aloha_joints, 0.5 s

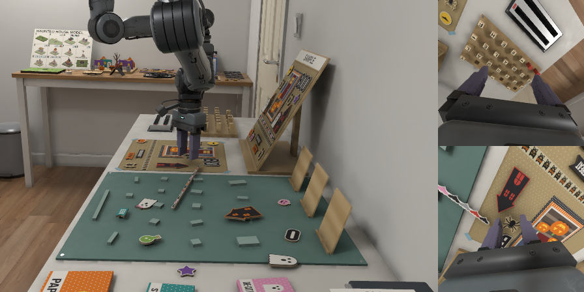R joints -10 29 -50 99 -29 -68 68, 181 -119 833, 0 0 -100, -24 97 0, 39. L joints 0 0 2 102 0 -101 -2, 430 260 993, 0 0 -100, 0 100 0, 94. Torso joints 737. Base. Camera -387 -1173 1214, 52 81 -29, 85 -53 4
[-0.003, 0.000, 0.034, 1.772, -0.002, -1.768, -0.031, 1.00, -0.173, 0.504, -0.870, 1.732, -0.499, -1.186, 1.189, 0.41, 0.737, 0.000, 0.000, 0.000]

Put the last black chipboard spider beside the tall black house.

[-0.003, -0.001, 0.034, 1.771, -0.002, -1.768, -0.032, 1.00, -0.138, 0.473, -0.905, 1.648, -0.425, -1.151, 1.188, 0.52, 0.737, 0.000, 0.000, 0.000]
